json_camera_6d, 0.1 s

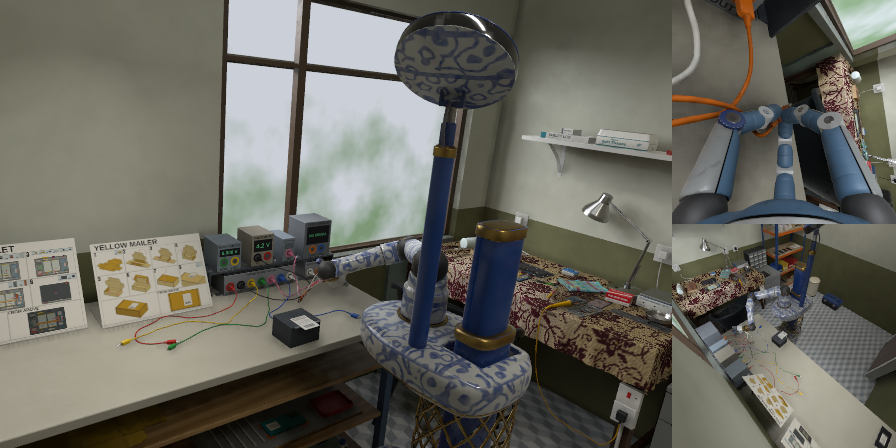R 21 238 2136, 22 24 94, 93 -34 -13, 2, tips 0 -12 145, 4 2 142, -8 6 145. Base. Camera 818, 9 -96 -26
{"arm": {"position": [0.021, 0.238, 2.136], "rotation": [-0.288, -0.909, 0.300, 0.931, -0.339, -0.133], "gripper": 0.002, "thumb": [0.000, -0.012, 0.145], "index": [0.004, 0.002, 0.142], "middle": [-0.008, 0.006, 0.145]}, "base": [0.000, 0.000, 0.000]}

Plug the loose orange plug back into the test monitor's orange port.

{"arm": {"position": [0.022, 0.223, 2.132], "rotation": [-0.292, -0.910, 0.295, 0.936, -0.335, -0.105], "gripper": 0.000, "thumb": [0.000, -0.003, 0.141], "index": [-0.001, -0.001, 0.139], "middle": [0.002, -0.002, 0.139]}, "base": [0.000, 0.000, 0.000]}
